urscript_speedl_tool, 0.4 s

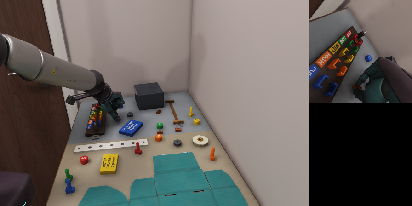R -164 464 803, 33 94 6, -13 -2 99, 0, tips 15 36 124, 16 56 126, 7 44 66, -10 42 59, -22 41 54. Base. Camera 483, -1 45 89, 100 3 0

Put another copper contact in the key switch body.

speedl(in_tool([0.004, 0.001, 0.012, 0.00, 0.00, 0.00]), a=5)
rq_move(255)
set_thumb([0.000, 0.000, 0.000])
set_index([0.000, 0.000, 0.000])
set_middle([0.000, 0.000, 0.000])
set_ring([0.000, -0.003, 0.003])
set_little([0.000, 0.000, 0.000])
set_base([0.000, 0.000, 0.000])
